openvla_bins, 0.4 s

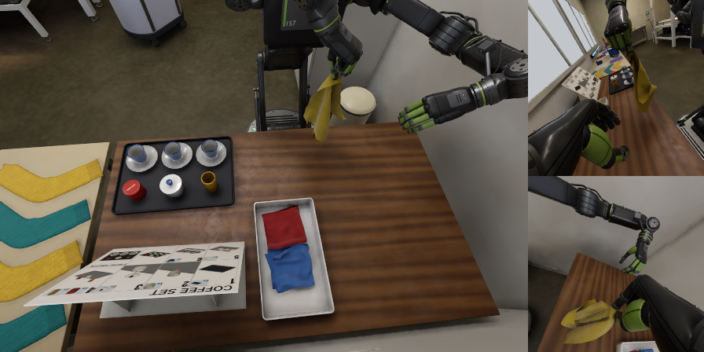R 197 -275 646, -1 45 89, 96 26 -12, 0, tips 6 45 122, 18 45 123, 6 45 63, -10 43 56, -22 41 51. L 418 -167 680, -23 23 95, 95 -15 27, 39, tips 15 -20 124, 21 -74 126, 4 -74 126, -13 -75 122, -28 -76 110. Base. Camera 802, 1 -44 -90

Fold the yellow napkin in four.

128 129 129 128 128 128 0 128 128 128 128 128 128 128 128 128 128 128 128 128 128 128 127 128 127 128 128 128 103 128 128 128 128 128 128 128 128 128 128 128 128 128 128 128 128 128 128
